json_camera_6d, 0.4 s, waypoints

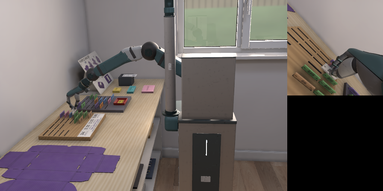R -407 67 1797, -4 92 40, -99 -9 10, 0, tips 15 40 125, 24 54 126, 6 54 126. Base. Camera 698, -4 -95 -31
{"arm": {"position": [-0.407, 0.067, 1.797], "rotation": [-0.124, 0.391, -0.912, -0.991, -0.087, 0.098], "gripper": 0.000, "thumb": [0.015, 0.040, 0.125], "index": [0.024, 0.054, 0.126], "middle": [0.006, 0.054, 0.126]}, "base": [0.000, 0.000, 0.000]}

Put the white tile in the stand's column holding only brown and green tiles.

{"arm": {"position": [-0.407, 0.067, 1.798], "rotation": [-0.124, 0.390, -0.912, -0.991, -0.087, 0.098], "gripper": 0.001, "thumb": [0.016, 0.047, 0.122], "index": [0.023, 0.050, 0.124], "middle": [0.006, 0.050, 0.124]}, "base": [-0.021, 0.000, 0.000]}
